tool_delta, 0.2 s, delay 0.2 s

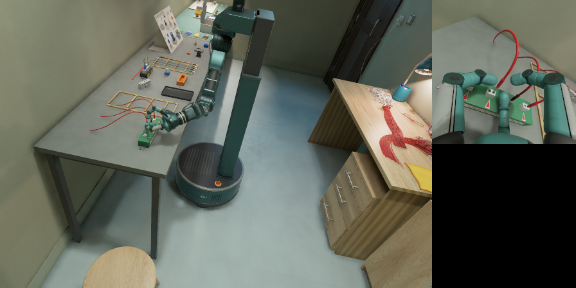R -208 737 1015, -94 32 14, 14 -2 99, 30, tips 0 -22 137, 19 11 136, -23 14 137. Base. Camera 1620, 10 62 78, 99 -16 0

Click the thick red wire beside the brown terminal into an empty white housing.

R499497500501452502496t500501500i500500500m504497499 B500500500
